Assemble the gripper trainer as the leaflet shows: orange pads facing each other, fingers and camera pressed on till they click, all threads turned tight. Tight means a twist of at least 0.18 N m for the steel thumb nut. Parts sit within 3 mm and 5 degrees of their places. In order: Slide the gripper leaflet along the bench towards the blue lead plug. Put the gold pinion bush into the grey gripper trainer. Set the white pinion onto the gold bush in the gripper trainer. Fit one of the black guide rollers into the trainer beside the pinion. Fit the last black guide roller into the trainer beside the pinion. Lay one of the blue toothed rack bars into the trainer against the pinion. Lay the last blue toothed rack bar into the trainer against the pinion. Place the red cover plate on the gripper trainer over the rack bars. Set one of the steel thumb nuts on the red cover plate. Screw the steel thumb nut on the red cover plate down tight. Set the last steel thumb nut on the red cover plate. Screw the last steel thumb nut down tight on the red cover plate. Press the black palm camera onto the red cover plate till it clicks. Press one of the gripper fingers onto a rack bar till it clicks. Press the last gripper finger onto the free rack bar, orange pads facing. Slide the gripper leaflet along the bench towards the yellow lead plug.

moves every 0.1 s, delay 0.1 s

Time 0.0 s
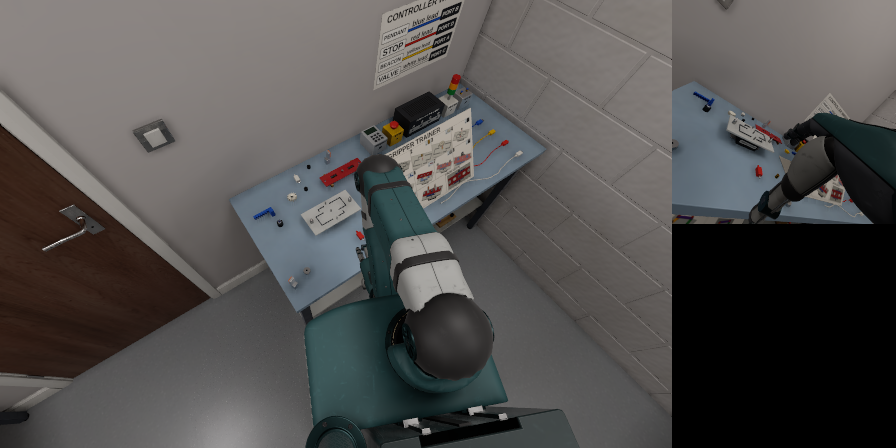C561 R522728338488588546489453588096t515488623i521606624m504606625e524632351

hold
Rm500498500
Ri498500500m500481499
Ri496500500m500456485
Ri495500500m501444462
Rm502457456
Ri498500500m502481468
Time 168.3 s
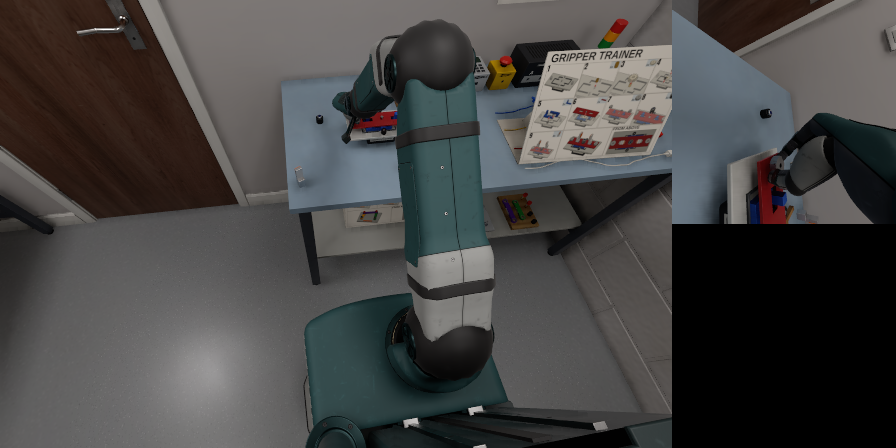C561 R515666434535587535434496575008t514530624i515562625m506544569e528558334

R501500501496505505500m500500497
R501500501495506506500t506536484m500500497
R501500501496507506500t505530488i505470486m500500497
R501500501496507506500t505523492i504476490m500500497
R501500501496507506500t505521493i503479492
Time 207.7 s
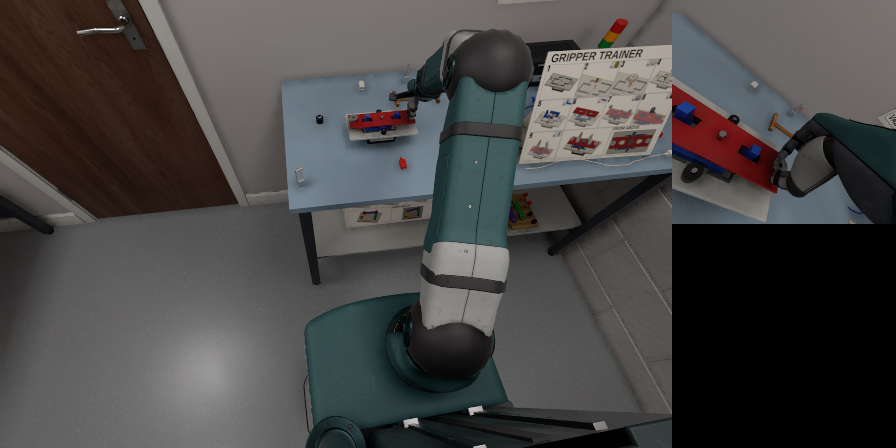C561 R559666439504600504510496599009t510530623i516562625m506545563e548563338

R503499499500499499500t500498500i501502500
R503499499500499499500t500496500i500504500
R502499500500499499500t502492500i500507500m500499503
R501499500t504493500i499507500m500499507
Rt504496500i499505500m500498507
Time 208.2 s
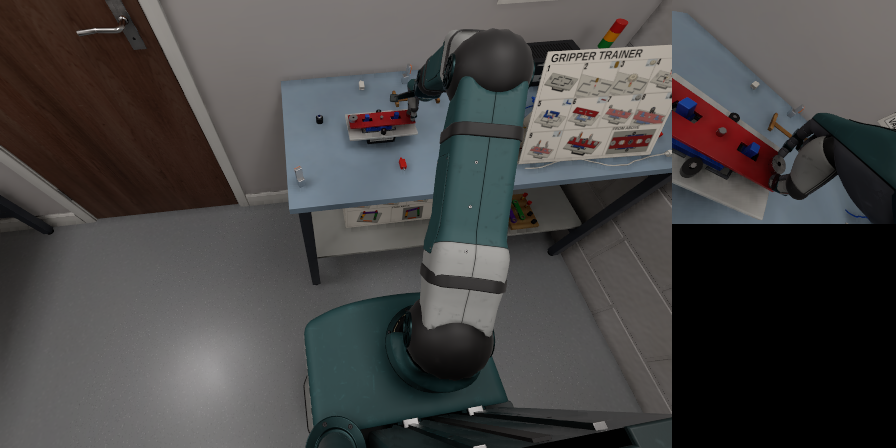C561 R559666439506600504507496600017t511524624i516569625m506545564e548562338

Ri499501500m500499507
Rm500500505
Rt501501501
R499500500500498499500
R498500500500490492500m500500501
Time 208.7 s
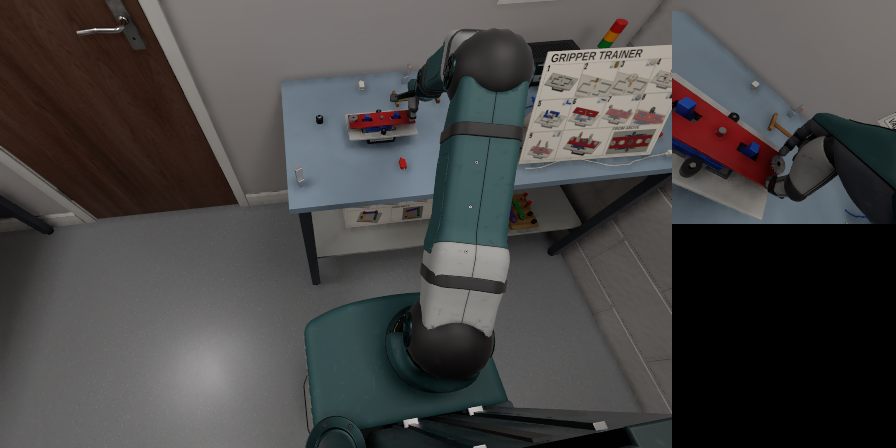C561 R559666439506600504507496600020t514522624i515572625m506543573e548562338

R497500499501481485500
R496501499502478482500
R496501498504478481500
R497502498506479480500
R497502498507481481500
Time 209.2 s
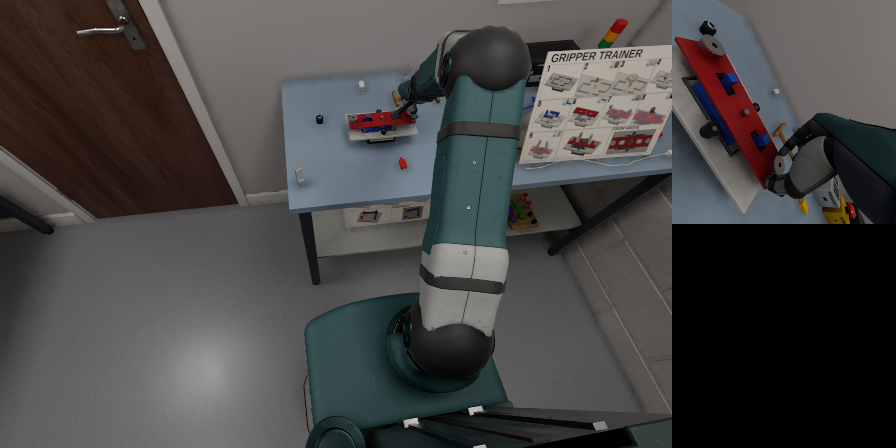C561 R559666439529595512474495597019t515523625i515572625m506543574e546561337

R498501498504488488500
R499501499
hold
hold
Rt501506500i500496500
R501501501
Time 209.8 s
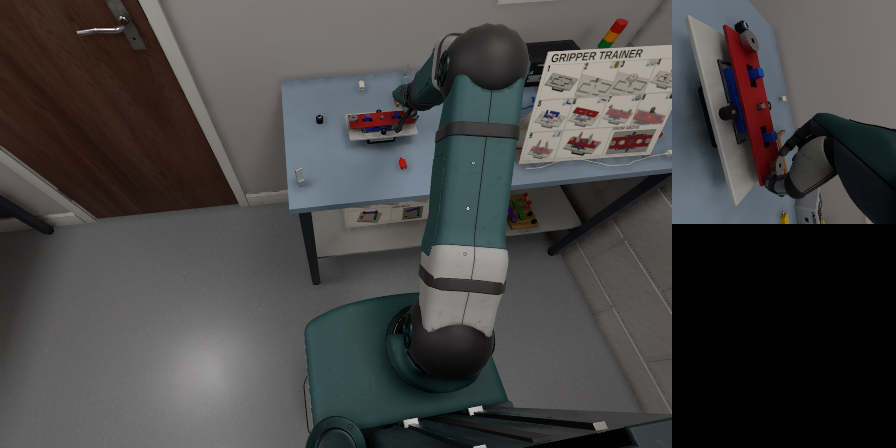C561 R558666439543587525456496590020t515523625i515571625m506543574e545560336

Ri500496500
R500501500t500505500i499496500
Rt500505500i499496500
Rt501505500i500495500
Rt501500500i501495500
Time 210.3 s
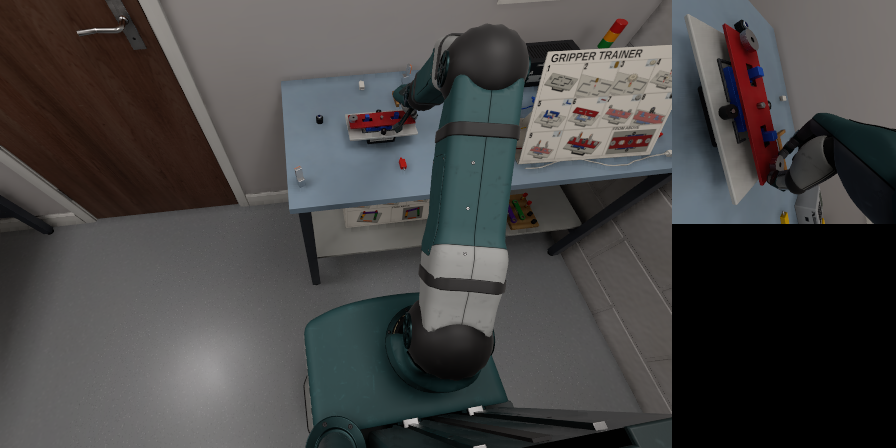C561 R559666439543587524456496590010t514529625i515566625m506543574e545561337

Rt501508497i501493498
Rt503523492i503480493m500500498
Rt505535485i506469486m500500497
Rt504530488i505474489m500500497
Rt503522493i504481493m500500497
Rt503521493m500500497
R500500501499503503500t502520494i503482494m500500497
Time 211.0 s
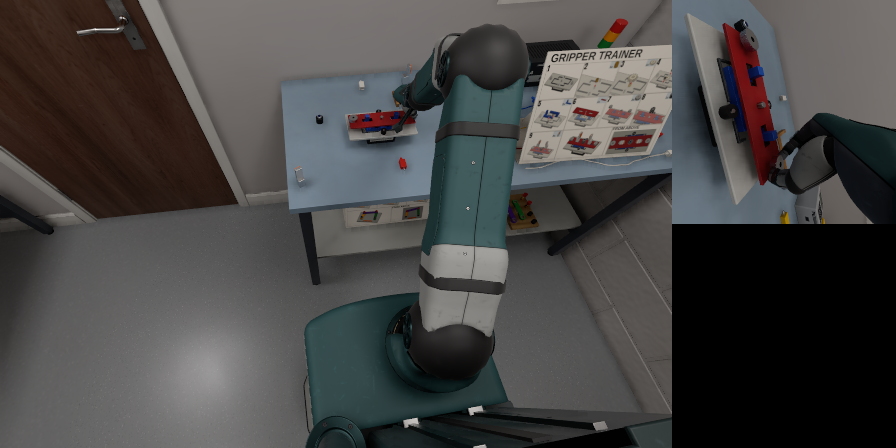C561 R559666439543587524456496590008t514531624i516563625m506544570e545561337

R500500501498505506500i502483494m500500497
R500500501497506506500t502523492i502479492m500500497
R500500502497506506500t504522492i503480493m500500497
R501500502498507507500t504518494i502485495m500500497
R501500501498507507500t505520493i503483494m500500497
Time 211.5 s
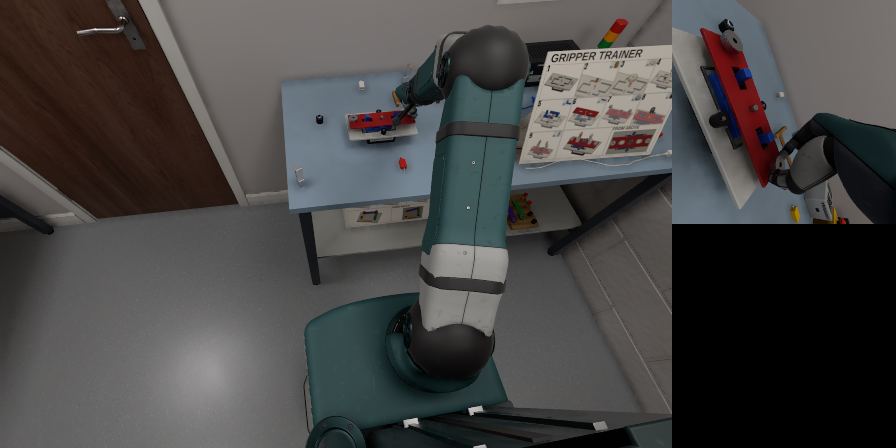C561 R559666439536592517466496594008t513531624i516563625m507544566e546561337

R501500501498507507500t505524491i503480492m500501498
R501500501498508507500t506527489i504476490
R502500501498510509500t507531487i504474488m500501499
R502500501498513511500t508534485i504470486
R501500501498513511500t509536483i503468484
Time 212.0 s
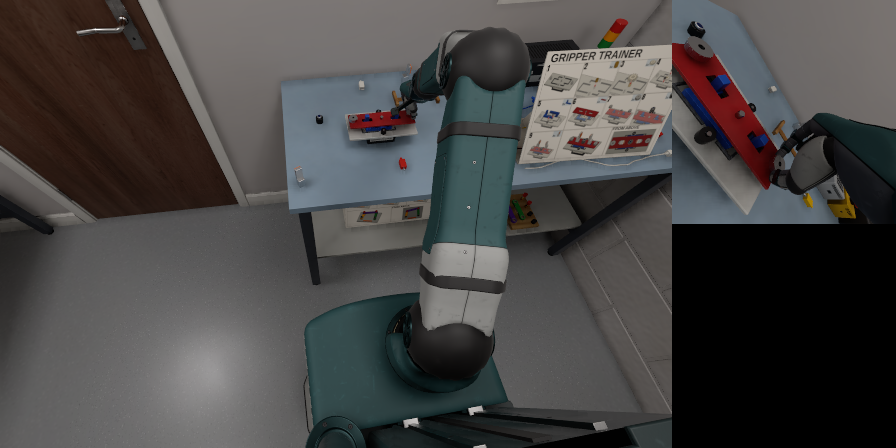C561 R559666439523597508483496598007t512531624i519562625m507545563e546562337

R502500501498513510500
R503500501499511509500t513537482
R503500500500509507500t514537483
R503499500500507505500
R503500500500506504500t516537483
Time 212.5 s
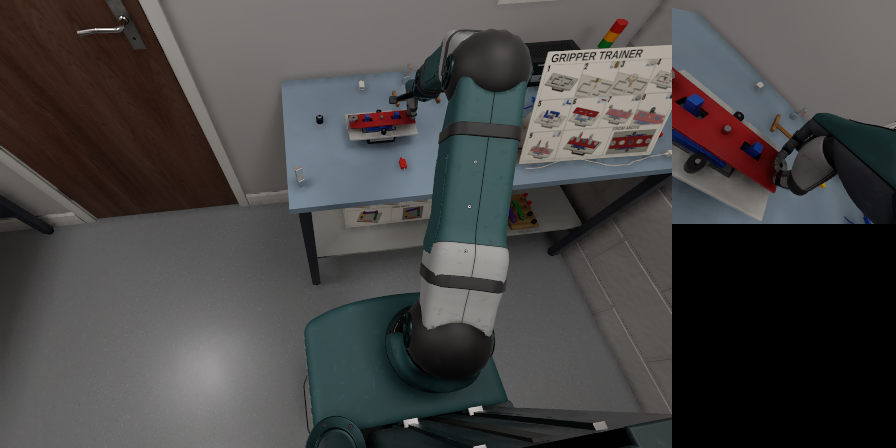C561 R559666439508600504504496600007t507532624i516562625m507545562e548563338

R503500500500504503500
R503500500500503502500t518537482i505470485
R503500500500503502500
hold
Rt519537482
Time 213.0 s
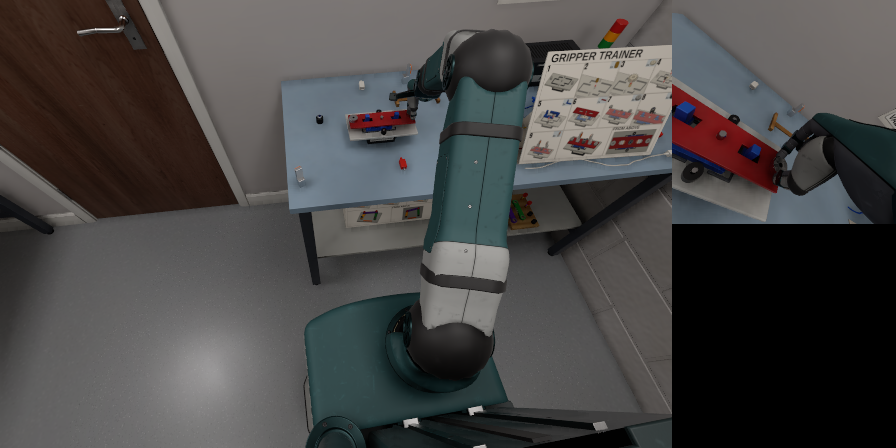C561 R559666439503600503510496599006t507532623i517562625m507545562e548563338

hold
R502500500
Rt520537482
Rt515529489i502476490
R502500500500500500500t506510498i500491498
R501500500500499499500t499499500i499501500
R499499500500498498500t498497500i496503500
R501499500500498498500t499495500i499505500
